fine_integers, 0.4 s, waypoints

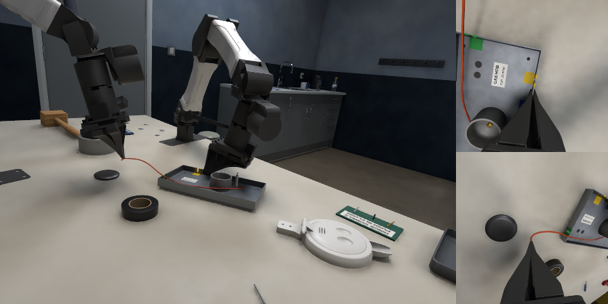R 219 -64 860, 29 11 -95, 61 74 27, 0. L 341 91 818, -22 -13 -97, -29 96 -6, 1. Camera 727 -393 1061, -53 79 -29, 81 58 10
21924,-6414,85980,10033,27127,3025,0,34074,9103,81753,4132,-28720,1436,137

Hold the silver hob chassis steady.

21476,-6131,83199,11088,26930,2988,0,34083,9078,81748,4116,-28767,1400,0
